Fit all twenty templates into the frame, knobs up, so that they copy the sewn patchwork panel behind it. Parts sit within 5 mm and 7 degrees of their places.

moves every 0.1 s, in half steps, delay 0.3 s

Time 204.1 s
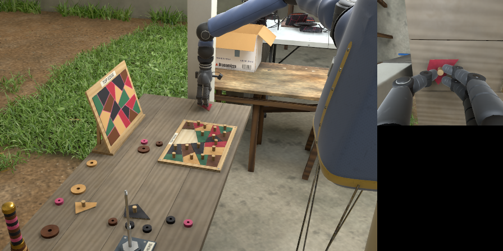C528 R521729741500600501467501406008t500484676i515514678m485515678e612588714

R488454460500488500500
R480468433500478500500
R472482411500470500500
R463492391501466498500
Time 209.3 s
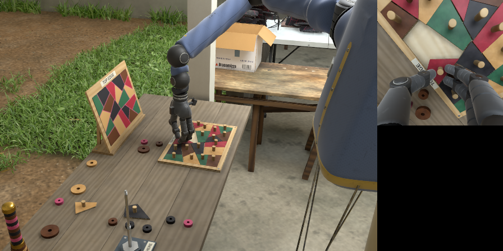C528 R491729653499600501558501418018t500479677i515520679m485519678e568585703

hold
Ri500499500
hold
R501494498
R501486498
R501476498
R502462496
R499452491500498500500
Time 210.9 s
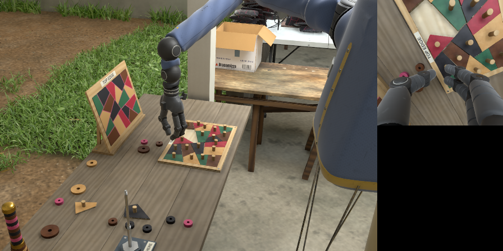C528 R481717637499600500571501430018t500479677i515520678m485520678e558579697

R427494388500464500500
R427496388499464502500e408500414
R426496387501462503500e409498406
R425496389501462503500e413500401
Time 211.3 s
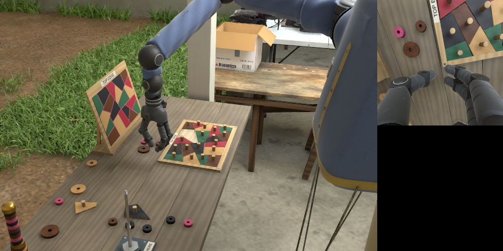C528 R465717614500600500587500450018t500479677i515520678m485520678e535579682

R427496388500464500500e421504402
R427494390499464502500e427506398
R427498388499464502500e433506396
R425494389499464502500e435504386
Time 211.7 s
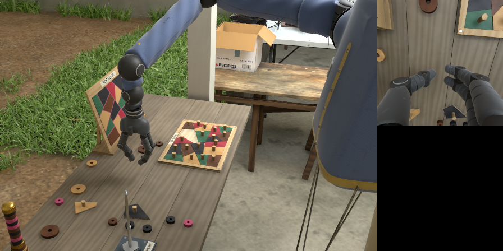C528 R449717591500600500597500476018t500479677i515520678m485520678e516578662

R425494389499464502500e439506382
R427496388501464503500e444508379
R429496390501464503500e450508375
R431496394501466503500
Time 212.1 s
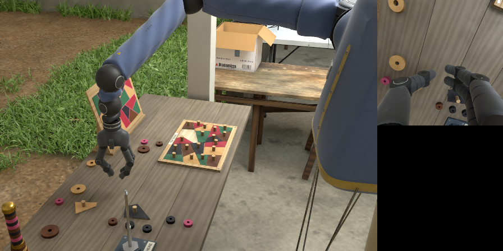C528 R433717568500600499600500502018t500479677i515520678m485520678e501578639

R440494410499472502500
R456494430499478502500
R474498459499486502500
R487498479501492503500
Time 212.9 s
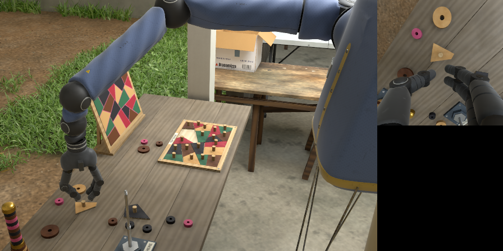C528 R413717538500600500593500536018t500479677i515520678m485520678e488580601

hold
R503498497
hold
R503498497
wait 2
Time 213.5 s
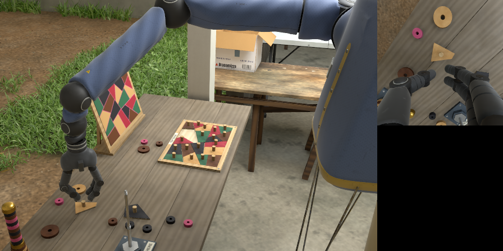C528 R413717537499600500593501536018t500479677i515520678m485520678e488580601

R497508507
R492520518
R490534530
R487542531
R490544524
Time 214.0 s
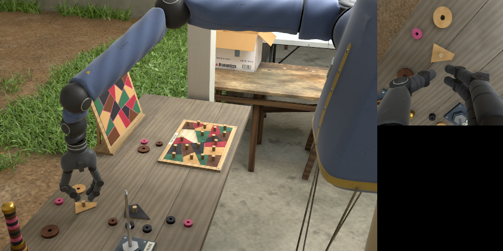C528 R412718539499600500593501536018t500479677i515520678m485520678e488580601

R495538513t500504500i500497500m500497500
R500524506t500505500i500496500m500496500
R500510500t500505500i500496500m500496500
R503502499i500496500m500496500
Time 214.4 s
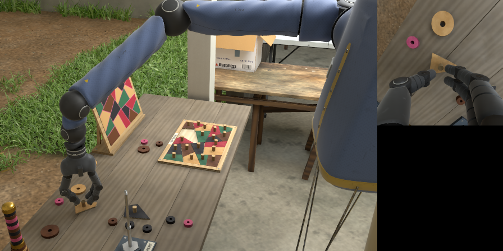C528 R410728544500600500593500536018t500479677i515520678m485520678e488586601

R503500497i500499500m500499500
Rt500501499
Rt500503499i500499500m500499500
R501498498m500499500
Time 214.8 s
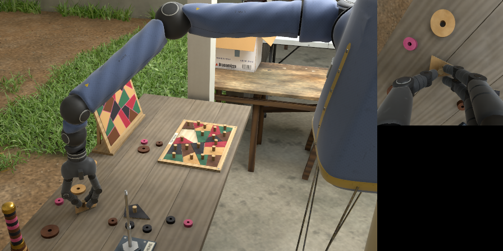C528 R410730545499600500593501536009t500484677i515516678m485515678e488589601

Rt500502500
R503496499i500497499
R503488499
R503478499
R503462499
R506452502500502500500
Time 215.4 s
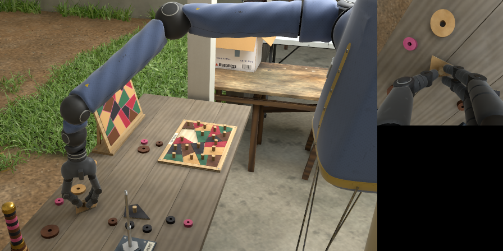C528 R410730545499600500593501536008t500485677i515516678m485515678e488589601

R515450515500506500500
R529458529500512500500e510472543
R546470551498520499500e519476569
R561482573499526497500e528490589
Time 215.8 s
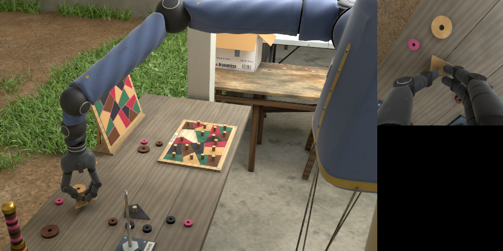C528 R410722546499600500594501535008t500485677i515516678m485515678e488584603

R575494590501532498500e537500609
R580498594501536498500e544504609
R581498596500538500500e551504612
R583502597499536497500e556508610
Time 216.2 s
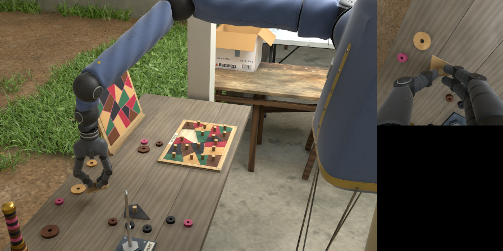C528 R420717558499600499598501520008t500485677i515516678m485515678e492578619

R581496598499536497500e559504602
R581500596501536498500
R581498596501536498500
R583498597501536498500
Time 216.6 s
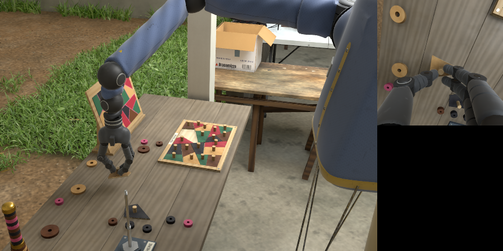C528 R437717579499600499600501493008t500485677i515516678m485515678e503578644

R581498596501536498500e580506594
R581498596500536500500e583506586
R581498596500536500500e588504584
R583498597499536497500e591504579
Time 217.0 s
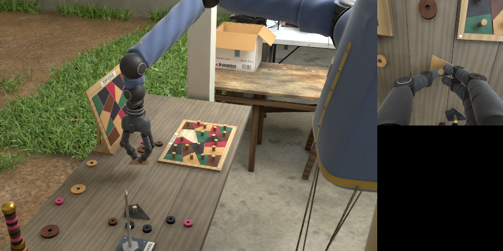C528 R454717600499600500594501467008t500485677i515516678m485515678e519579665

R581498596499536497500e593504573
R581500596501538498500
R581498596501538498500
R581498596501536498500
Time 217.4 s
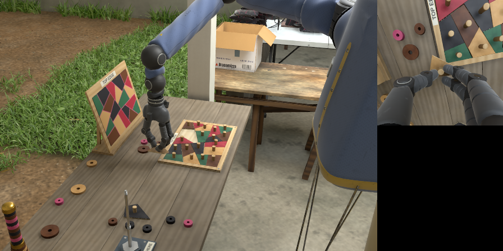C528 R470717621499600500583501444008t500485677i515516678m485515678e538579684

R579498596500534500500e609508556
R577498590500534500500e604504547
R567502578500530500500i500497499e592506538
R554506563501524498500
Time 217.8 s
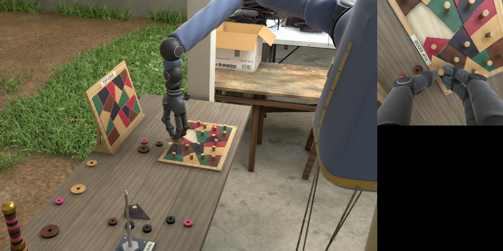C528 R487717642499600500565500424008t500485677i515516678m485515678e560580698

R537518541503516499500
R519526523502510501500
R508528508
R504522500
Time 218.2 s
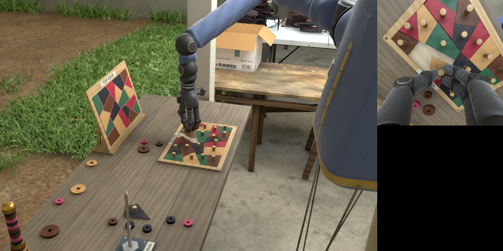C528 R500719658499600500548500412007t500485677i515515678m485515678e580581707

R502510496
hold
hold
hold
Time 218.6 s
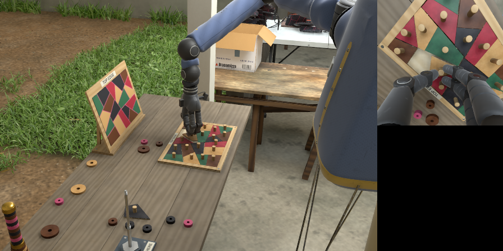C528 R502725660499600500545501411007t500485677i515515678m485515678e582584708

hold
R499496497
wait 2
R501496498
hold
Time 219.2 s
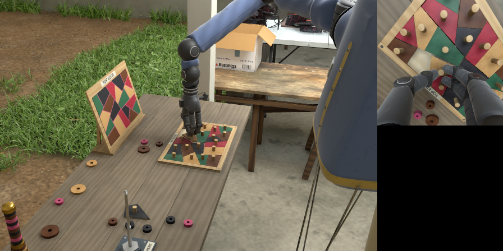C528 R501725660499600500546501411007t500485677i515515678m485515678e582584708

hold
R503496497495500502500
R505498498491502507500
R506500500490502509500
R504500500490500509500
R503502497
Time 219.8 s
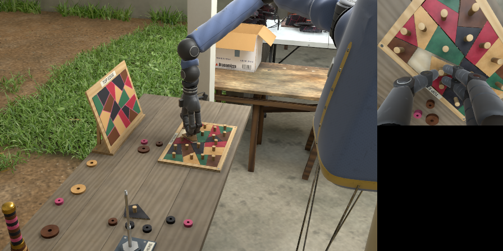C528 R501725660499600499546500411007t500485677i515515678m485515678e583585708

R503506499
R503504503
R505500509
R506500507503500499500
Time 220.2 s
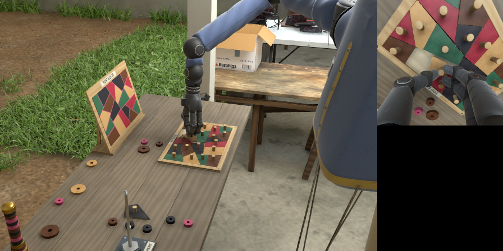C528 R502725660494600493545497411007t500485677i515515678m485515678e590586710

R504502500506500496500
R500502496509500493500
R497502492509500493500e455492488
R496500488509498495500
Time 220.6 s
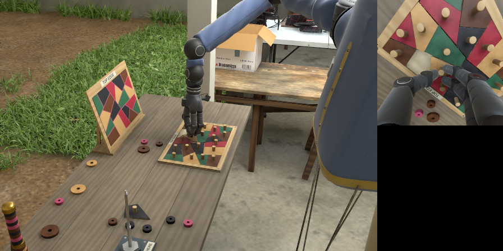C528 R502726662494600493545497411007t500485677i515515678m485515678e590586710

R499498482506498496500
R504500486503498497500
R504500491501498498500
R504500495500498500500
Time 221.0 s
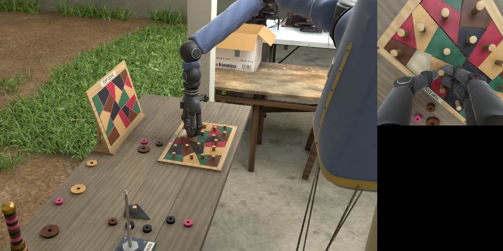C528 R502727661498600499546500411007t500485677i515515678m485515678e583585708

R502500496i500498500
R502500496t500501500i500499500
Rt500499500i500501500m500501500
Rt500498500i500502500m500503500
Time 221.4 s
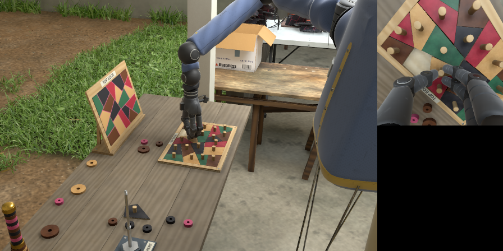C528 R502728659499600500547501412007t500485677i515515678m485515678e580585707

Rt500496500i500504500m500504500
Rt500496500i500505500m500504500
Rt500496500i500503500
hold
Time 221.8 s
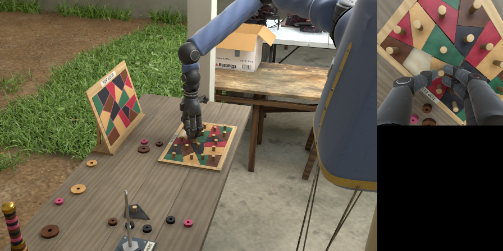C528 R502728659499600500547501412009t500484677i515516678m485515678e580585707

R501498498m500501500
hold
hold
hold
R503488499
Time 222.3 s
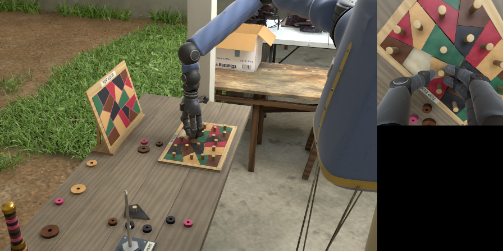C528 R502728659499600500547501412018t500479677i515520678m485519678e580585707

R503476497
R502462496
R499454491
R492454477
R483462458
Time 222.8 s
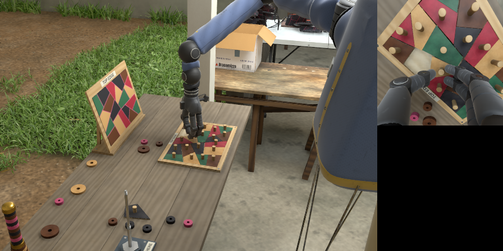C528 R502726659499600500547501412018t500479677i515520678m485520678e581585708

R469476429e436490476
R457488404
R451494389
R448494381
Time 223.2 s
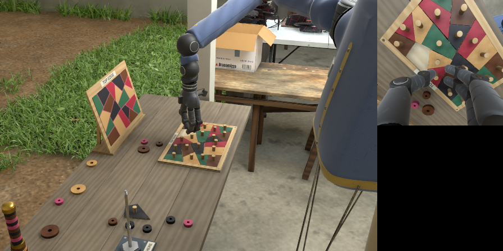C528 R499717653499600500547501412019t500479677i515520678m485520678e580582707

R449498377500498500500e390504441
R449498377e388502432
R447496376500498500500e395504430
R447498376e401514426
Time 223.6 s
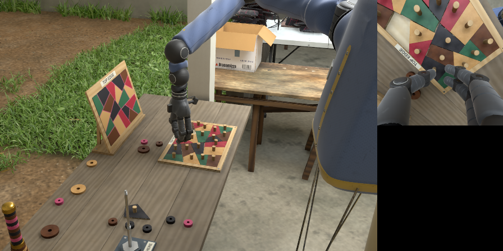C528 R489717630499600501547501412019t500479677i515520678m485520678e560582698

R447496378e408512425
R447494378e410508419
R449498377e411508411
R447498376
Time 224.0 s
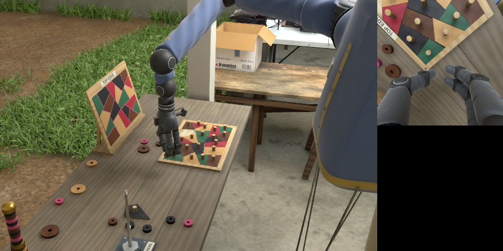C528 R478717604500600501548501412019t500479677i515520678m485520678e537582683

R447496376499498502500
R447496378
R447496378e428512397
R448498379e432508392
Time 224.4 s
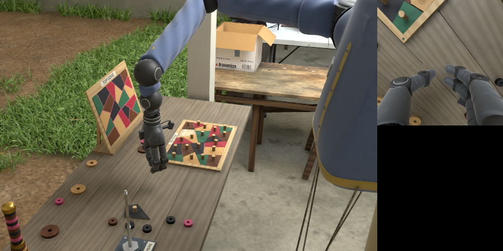C528 R466717579500600500548500412019t500479677i515520678m485520678e517583664

R448494379501498503500
R451496384
R458496403
R469498424
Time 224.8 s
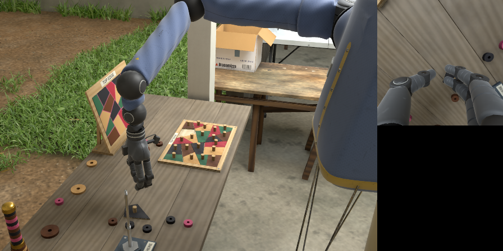C528 R455717554500600500549500413019t500479677i515520678m485520678e502585642

R482498454
R493496475
hold
R500498496
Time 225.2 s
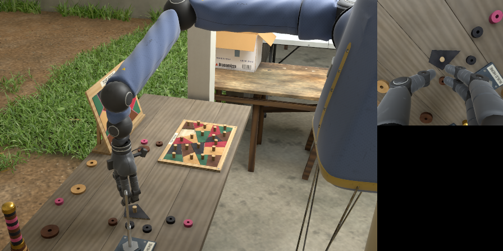C528 R447717535500600501550501413019t500479677i515520678m485520678e494588623

hold
R502498496
hold
hold
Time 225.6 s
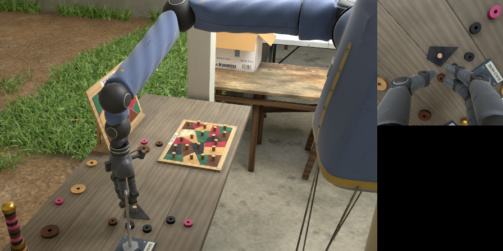C528 R446717533499600501550501413019t500479677i515520678m485520678e493588620

R503498499
R504498500
hold
hold
hold
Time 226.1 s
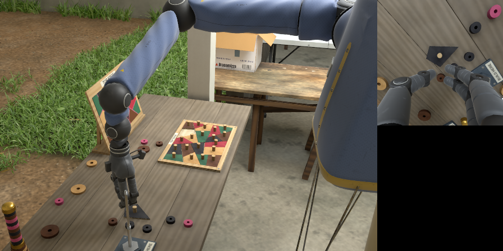C528 R446717533499600501550501413019t500479677i515520678m485520678e493588620

R509508504e501500503
R518520509e504510510
R524534516e506524516
R525542519500502500500
R520544515
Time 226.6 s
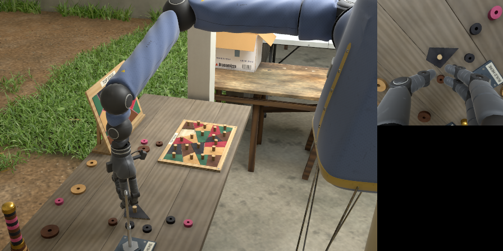C528 R447718534499600501550501413019t500479677i515520678m485520678e493588620

R514536508t500505500i500495500m500496500
R508524501t500506500
R503512497500500500500i500495500m500496500
R502504496t500502499i500498499m500499500
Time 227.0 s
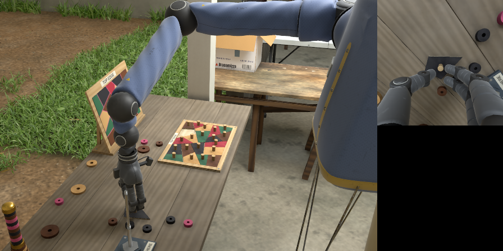C528 R451727538499600501549501413018t500479677i515520678m485520678e494593624

Rt500502499
Rt500503499i500498499m500499500
hold
Rt500502500
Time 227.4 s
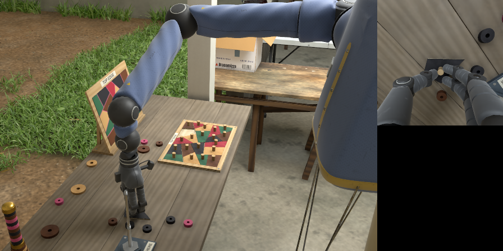C528 R452730538500600500549501413009t500484677i515516678m485516678e495596624

hold
R501496498
R501486498
R503474499
R503460499
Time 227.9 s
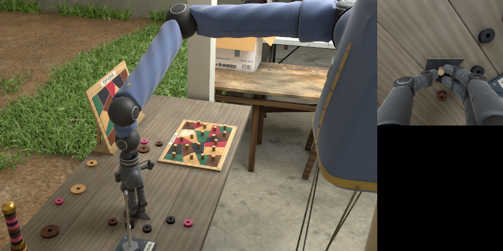C528 R452730538499600500549501413008t500485677i515516678m485515678e495596624

R505452504500502500500
R511452522500510500500
R518460544500518500500e521476550
R527474576501528498500e533488572
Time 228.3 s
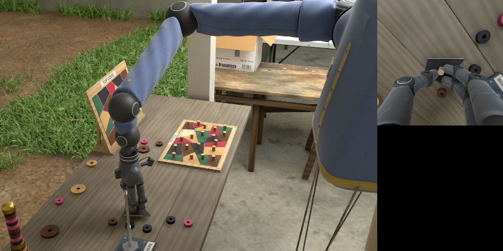C528 R452726538499600500549501413008t500485677i515516678m485515678e495593625

R536486601501538498500e545496590
R542498617501544498500e559508604
R545498622500546500500e569506611
R546500623500548500500e573508606
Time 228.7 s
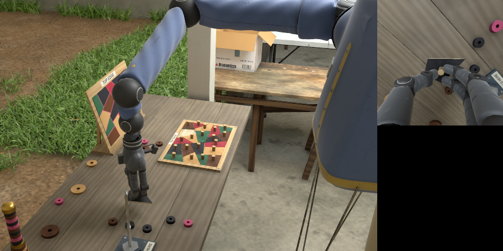C528 R455718547499600500538501407008t500485677i515516678m485515678e499588635

R545498622500548500500e577506601
R542494623500548500500e581502596
R544500624501546498500e588506595
R544496624501546498500e593504590
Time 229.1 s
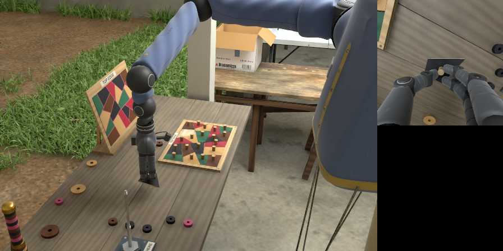C528 R464718573499600500506500400008t500485677i515516678m485515678e513589658

R545498622500548500500e592500581
R546498623500548500500
R544496624501546498500
R544496624501546498500e597500564
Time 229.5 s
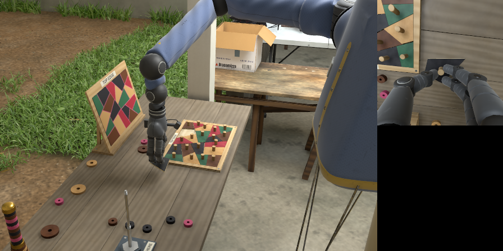C528 R472717600500600500472500404008t500485677i515516678m485515678e531589678

R544498624502548501500e597500558
R544498624502548501500e603500555
R544498624500546500500e597504547
R545496622500546500500e597502542
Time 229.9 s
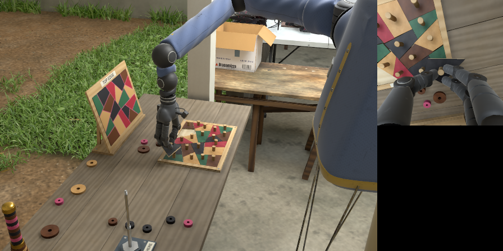C528 R481718626501600500441500419008t500485677i515516678m485515678e552589694

R543496620502546501500e593502536
R540502607503542499500e575502527
R531504588501534498500
R521516559500522500500
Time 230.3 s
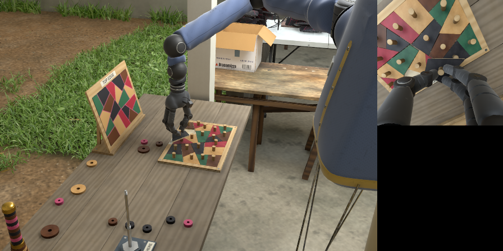C528 R490717653500600500417500444008t500485677i515516678m485515678e573588705

R514528534502514501500
R507528514
R504522502
R502510496
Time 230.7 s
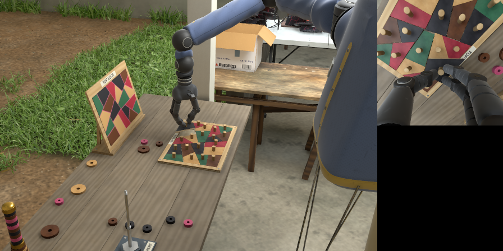C528 R497720672501600499406501467008t500485677i515516678m485515678e587589709

hold
hold
hold
R501496498
